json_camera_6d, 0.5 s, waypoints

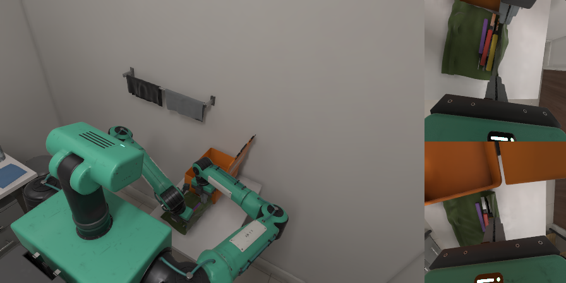R -39 284 1208, 1 83 56, 84 30 -46, 2. L -115 350 1111, 19 64 74, 84 29 -46, 2. Base. Camera 1063, 10 -79 -61
{"right": {"position": [-0.039, 0.284, 1.208], "rotation": [0.549, -0.470, 0.691, 0.836, 0.300, -0.460], "gripper": 0.002}, "left": {"position": [-0.115, 0.350, 1.111], "rotation": [0.516, -0.710, 0.479, 0.835, 0.294, -0.464], "gripper": 0.002}, "base": [0.000, 0.000, 0.000]}

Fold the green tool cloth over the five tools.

{"right": {"position": [-0.063, 0.279, 1.223], "rotation": [0.549, -0.474, 0.688, 0.818, 0.138, -0.558], "gripper": 0.003}, "left": {"position": [-0.138, 0.345, 1.125], "rotation": [0.465, -0.726, 0.507, 0.818, 0.133, -0.560], "gripper": 0.003}, "base": [0.000, 0.000, 0.000]}
